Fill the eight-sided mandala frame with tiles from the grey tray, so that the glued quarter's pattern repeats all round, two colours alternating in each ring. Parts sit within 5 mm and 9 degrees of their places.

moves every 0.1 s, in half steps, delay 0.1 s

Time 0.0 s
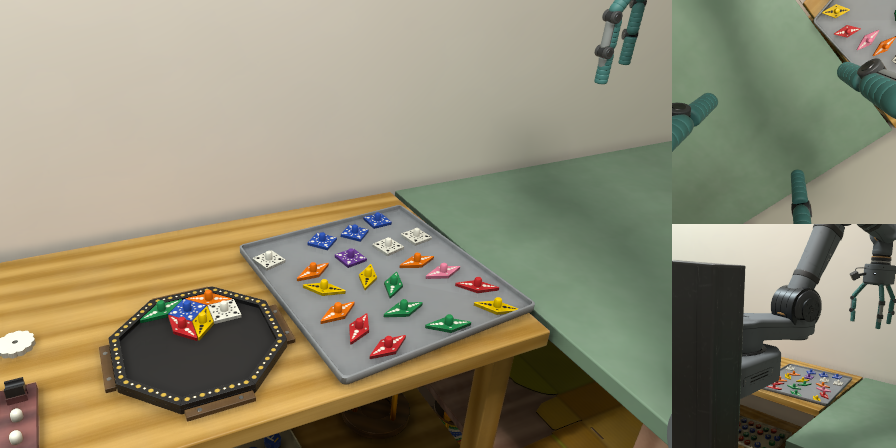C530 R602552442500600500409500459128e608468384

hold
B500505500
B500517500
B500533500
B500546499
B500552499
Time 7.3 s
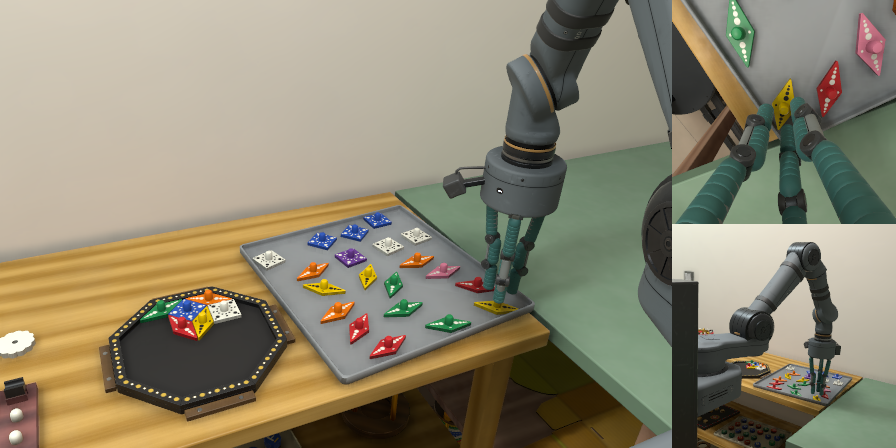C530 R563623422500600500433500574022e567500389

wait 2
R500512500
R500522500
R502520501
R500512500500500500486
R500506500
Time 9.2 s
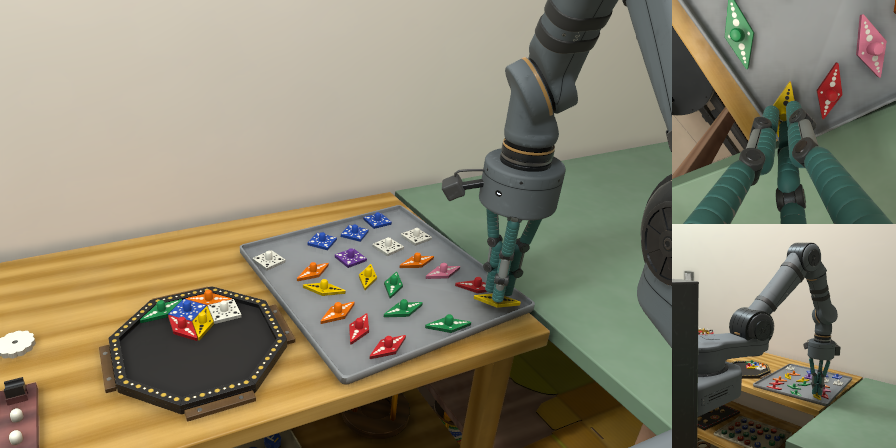C530 R561622422500600500433500574011e566500388

R437472487500496500500
R413482481500494500500
R399492477500494500500
R393498476498494499500
R392500478498494499500
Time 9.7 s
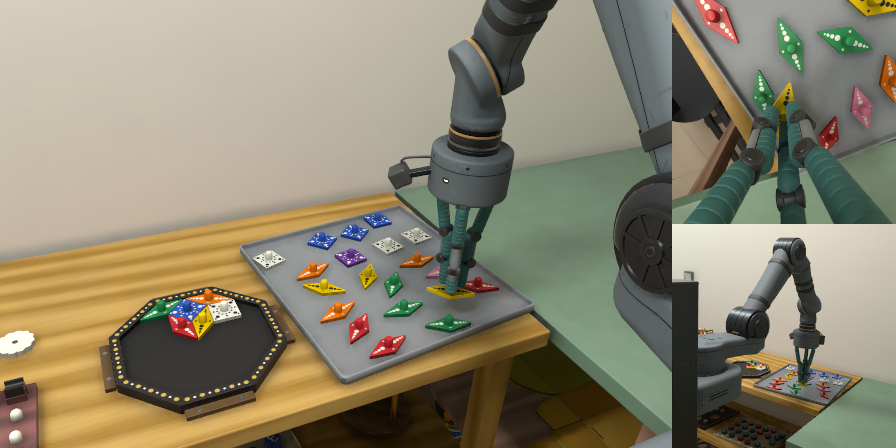C530 R538618417500600500430500571011e551498383

R392500478500494500500
R393500476502492501500
R393500476500492500500
R392500478500494500500
R392500478499494502500
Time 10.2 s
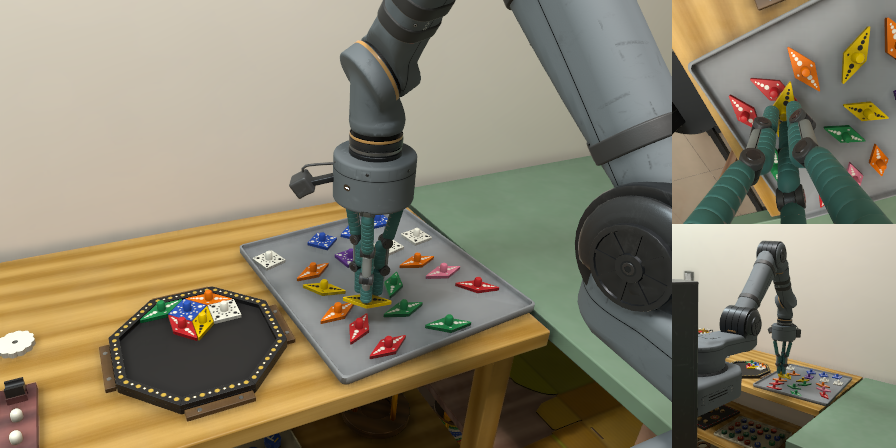C530 R508618411501600500425501566011e531501378

R392500478499494502500
R393500476502494501500
R393500476502492501500
R393500476500492500500
R392500478499494502500
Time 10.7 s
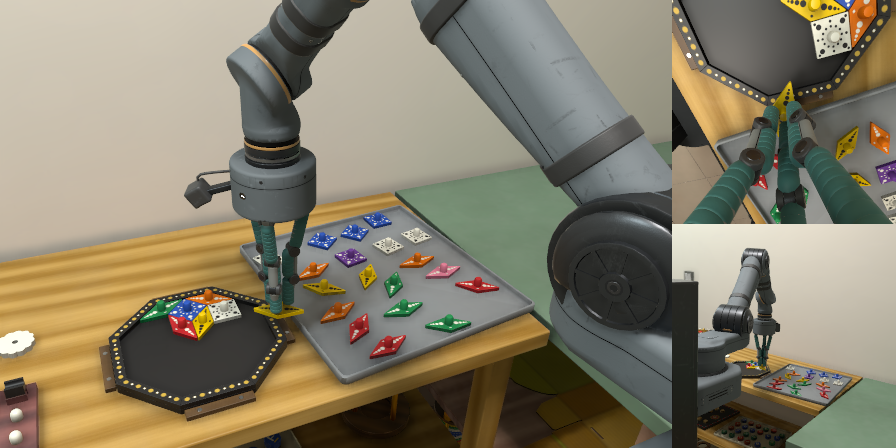C530 R478618405502600500421502561011e512509372

R392500478501494503500
R396502478502494501500
R408504481502494501500
R426508487
R455508493501498503500
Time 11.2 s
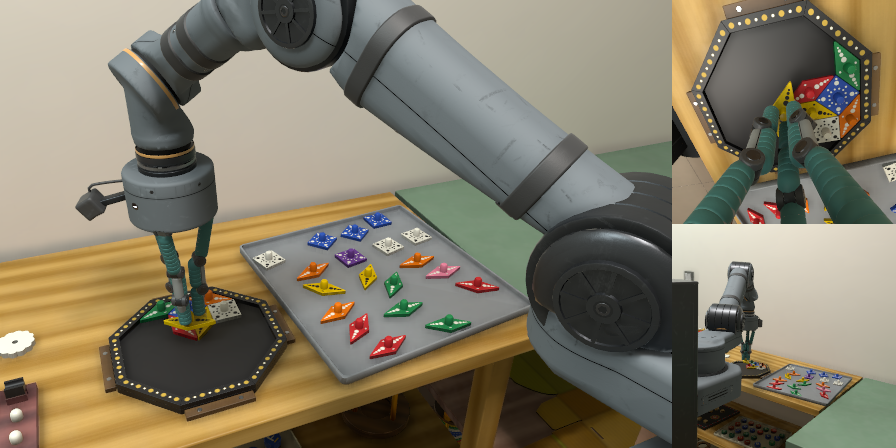C530 R452619399502600500418502557011e495522367

R478506498
R493504500
R497502501
hold
hold
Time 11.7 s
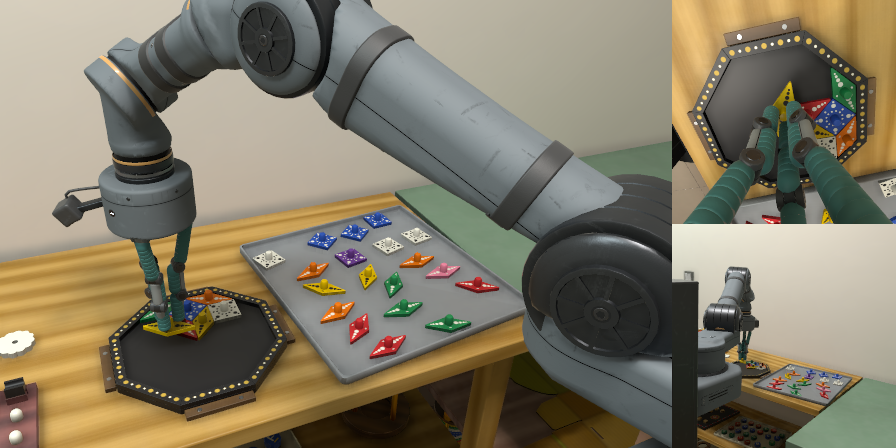C530 R449620399501600500418501557011e494524367

hold
R498508503
R496516507
R496520507
R498522503
R499518502
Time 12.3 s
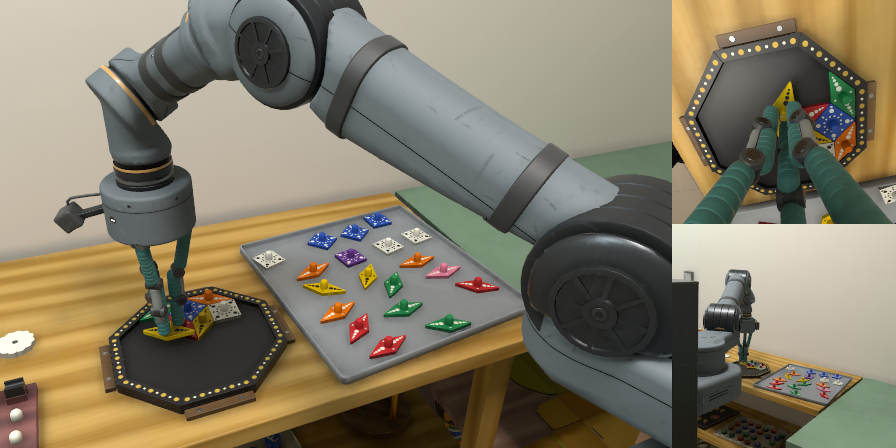C530 R449624400501600500418501557011e493528368

R500514500
R500510500
R500508500500498500507
hold
hold
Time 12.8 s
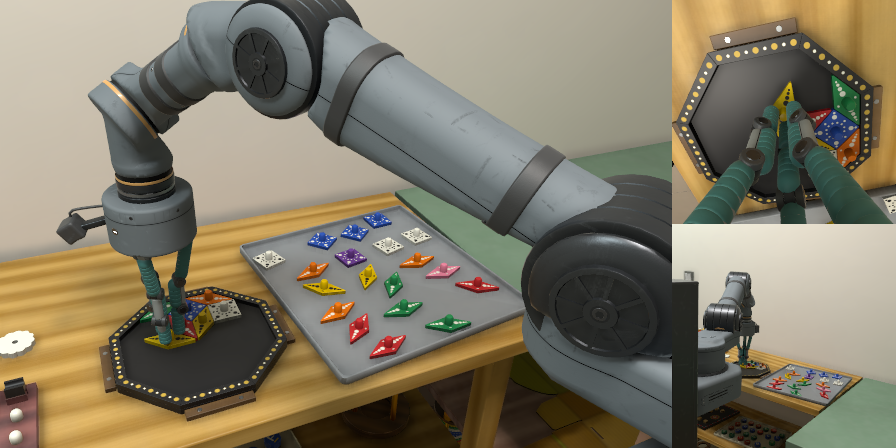C530 R449626400501600500417501556015e492529368

hold
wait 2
R499494502500500500504
R502486501
R506476501
R515470502500496500500
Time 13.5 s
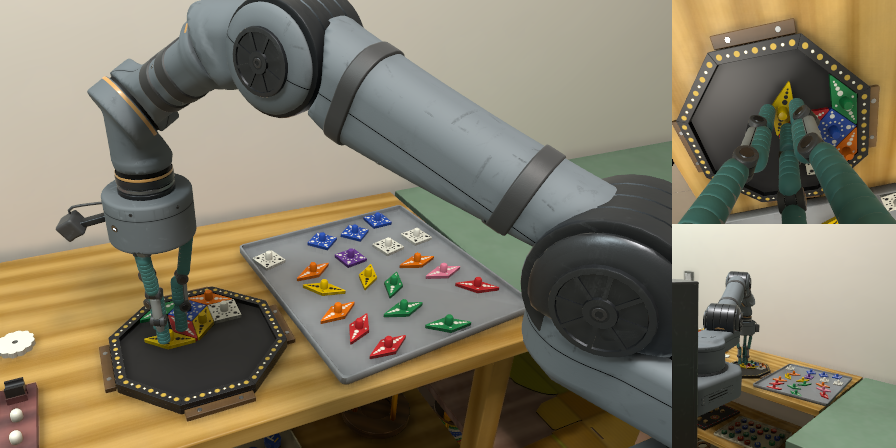C530 R449624400501600500417501556022e493527368

R537470504500488500500
R559474508500482500500
R581482513500476500500
R597492515498472499500
R604498515498468499500
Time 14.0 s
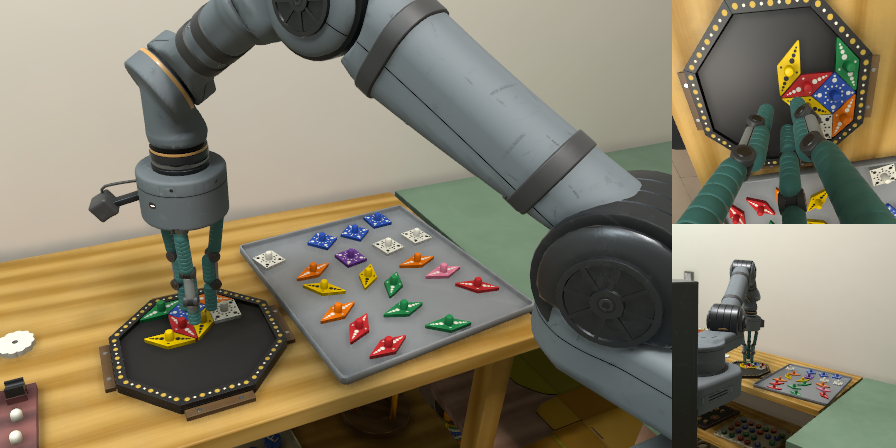C530 R461618402500600501411500545022e502516369

R604500515498468499500
R604500515498468499500
R604500515498468499500e573472519
R605504516498468499500
R602508514498470499500
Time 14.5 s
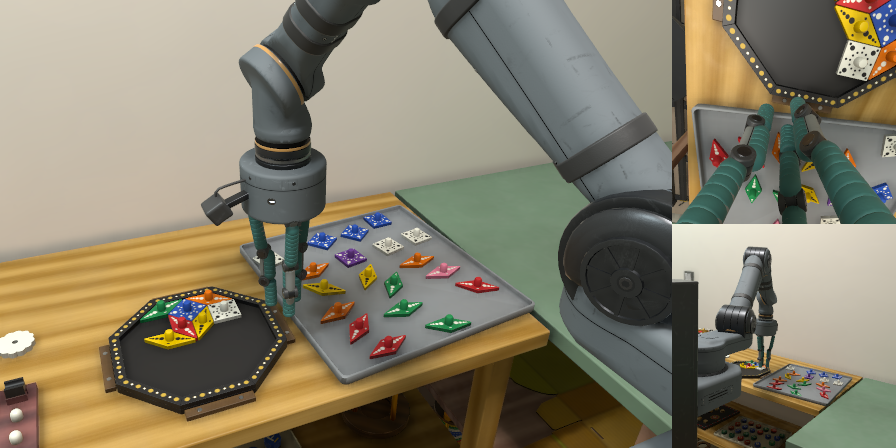C530 R492618406500600500401500513022e525503375

R587512512500474500500
R569514510500478500500
R542516507499486497500
R521516504499494497500
R507514500
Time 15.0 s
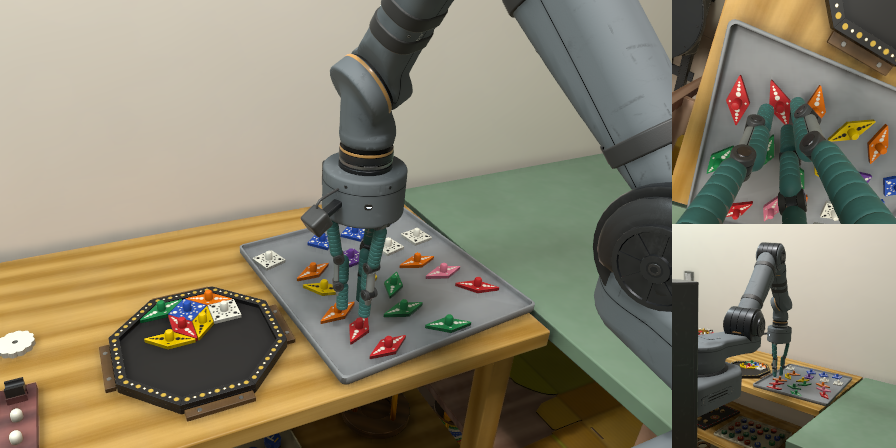C530 R511621409500600500400500493022e534502379

R501510498
hold
hold
hold
R500512500
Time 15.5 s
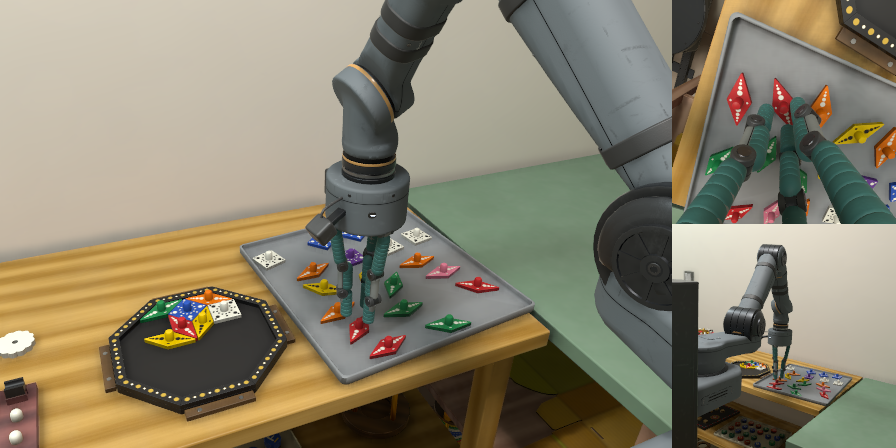C530 R512623409500600500400500493022e534503380

R500522500
R498520499
R498512499500500500487
R500506500
R500504500
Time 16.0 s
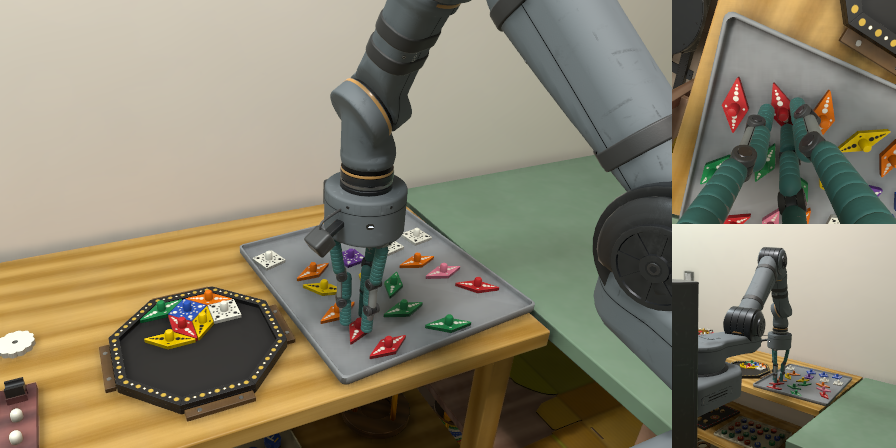C530 R511627409500600500400500493015e532505381

hold
hold
R500494500
R500486500500500500497
R497474498
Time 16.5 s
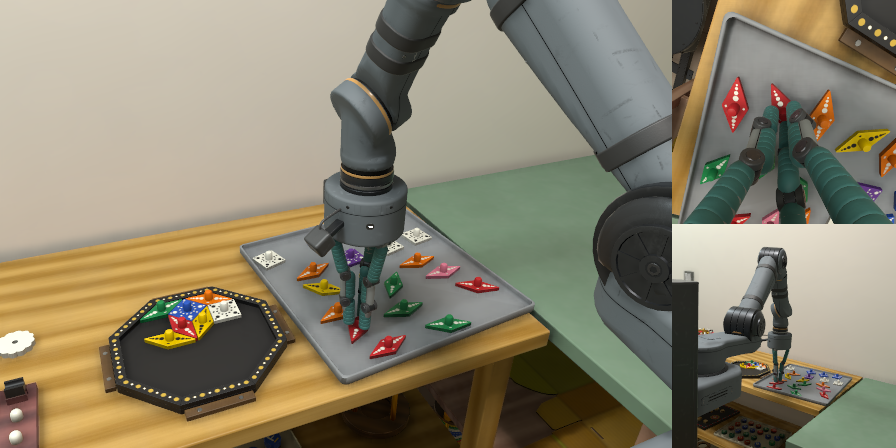C530 R511626409500600500400500493011e533504381

R488468497500502500500
R466468491500506500500
R443472486500510500500
R421482479500514500500
R407492475500518500500
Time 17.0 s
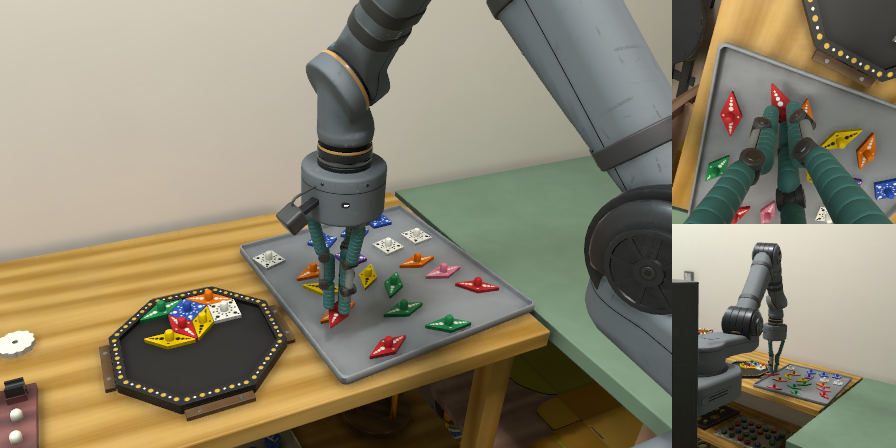C530 R500618406500600500400500500011e527502375

R403498475500518500500
R401498474500518500500
R401500474500518500500
R402502472502518501500
R401504474502518501500
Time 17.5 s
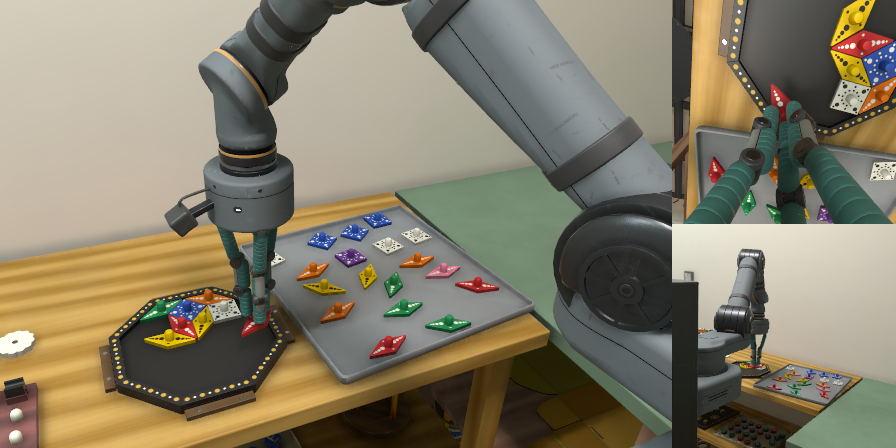C530 R472618399501600500402501518011e509509369

R405506474502518501500
R417512479502514501500
R433516482500512500500
R459518491
R479518496501504503500
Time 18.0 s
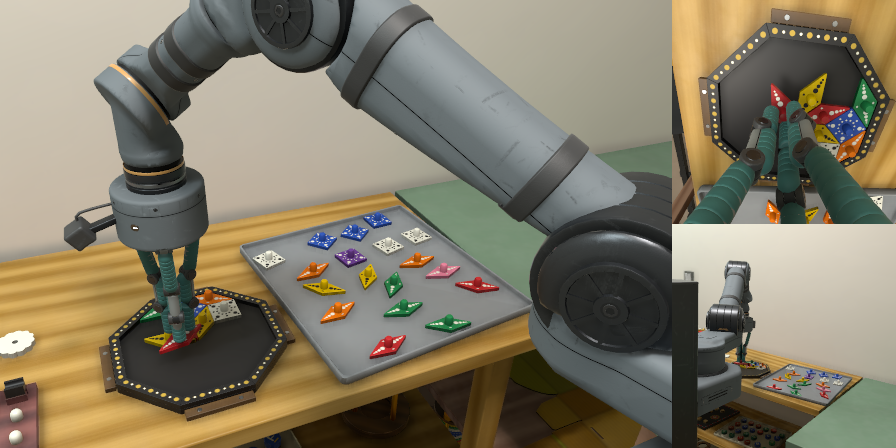C530 R452621394502600500405502530011e495520365

R494514499
R498508499
hold
hold
hold
